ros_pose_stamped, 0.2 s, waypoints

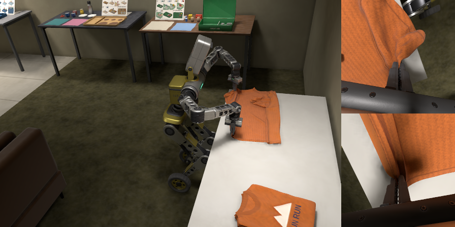R 381 -270 823, -6 0 -100, 100 0 -6, 4. L 324 268 845, 0 0 -100, -80 60 0, 3. Base. Camera 571 -1894 2133, -29 77 -57, 95 30 -9
right_pose: {position: {x: 0.3812, y: -0.2703, z: 0.8231}, orientation: {x: -0.706, y: -0.707, z: 0.023, w: 0.022}}
right_gripper: {position: 0.0041}
left_pose: {position: {x: 0.3242, y: 0.2684, z: 0.8447}, orientation: {x: 0.445, y: -0.896, z: 0.000, w: 0.002}}
left_gripper: {position: 0.0029}
base: {forward: 0.0000, left: 0.0000, turn_left: 0.000}

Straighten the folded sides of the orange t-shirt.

right_pose: {position: {x: 0.3900, y: -0.2702, z: 0.8330}, orientation: {x: -0.705, y: -0.706, z: 0.046, w: 0.043}}
right_gripper: {position: 0.0000}
left_pose: {position: {x: 0.3404, y: 0.2686, z: 0.8637}, orientation: {x: 0.506, y: -0.862, z: 0.000, w: 0.002}}
left_gripper: {position: 0.0000}
